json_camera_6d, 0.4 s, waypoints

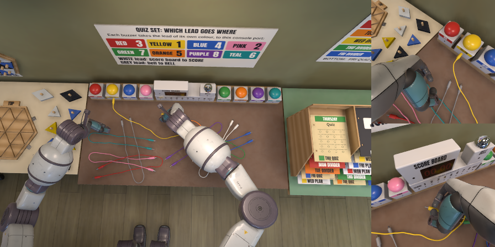R -110 -40 1178, -59 23 77, 55 -59 60, 0, tips 25 43 133, 27 69 136, 9 55 79. L -410 24 1171, 62 18 76, 71 28 -65, 10, tips 24 -37 133, 26 -79 136, 8 -54 93. Base. Camera 1236, 1 -22 -98
{"right": {"position": [-0.110, -0.040, 1.178], "rotation": [-0.589, -0.777, -0.224, 0.547, -0.587, 0.597], "gripper": 0.000, "thumb": [0.025, 0.043, 0.133], "index": [0.027, 0.069, 0.136], "middle": [0.009, 0.055, 0.079]}, "left": {"position": [-0.410, 0.024, 1.171], "rotation": [0.331, -0.943, -0.044, 0.710, 0.279, -0.646], "gripper": 0.010, "thumb": [0.024, -0.037, 0.133], "index": [0.026, -0.079, 0.136], "middle": [0.008, -0.054, 0.093]}, "base": [0.000, 0.000, 0.000]}

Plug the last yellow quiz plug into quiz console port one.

{"right": {"position": [-0.110, -0.046, 1.184], "rotation": [-0.331, -0.930, -0.158, 0.667, -0.349, 0.658], "gripper": 0.000, "thumb": [0.026, 0.049, 0.130], "index": [0.028, 0.063, 0.133], "middle": [0.009, 0.055, 0.079]}, "left": {"position": [-0.396, 0.025, 1.175], "rotation": [0.330, -0.943, -0.041, 0.710, 0.276, -0.648], "gripper": 0.009, "thumb": [0.024, -0.038, 0.133], "index": [0.026, -0.080, 0.135], "middle": [0.008, -0.054, 0.093]}, "base": [0.000, 0.000, 0.000]}
